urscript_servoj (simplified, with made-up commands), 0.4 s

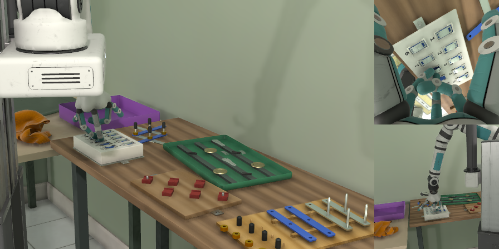R joints -86 56 105 141 -15 -4, 137 512 64, 18 10 -98, 61 -80 2, 95, tips 0 -126 122, 109 -35 132, -12 -17 94, -12 16 148, -13 -4 146. Torso joints 866. Camera 193 -1296 634, 11 95 -29, 99 -11 1
servoj([-1.5019, 0.9804, 1.8299, 2.4581, -0.2681, -0.0656])
rq_move(102)
set_thumb([0.000, -0.126, 0.122])
set_index([0.109, -0.035, 0.132])
set_middle([-0.012, -0.017, 0.094])
set_ring([-0.012, 0.016, 0.148])
set_little([-0.013, -0.004, 0.146])
set_torso([0.866])

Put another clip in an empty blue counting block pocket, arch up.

servoj([-1.5021, 0.9816, 1.8289, 2.4559, -0.2687, -0.0618])
rq_move(103)
set_ring([-0.012, 0.015, 0.148])
set_little([-0.014, -0.004, 0.147])
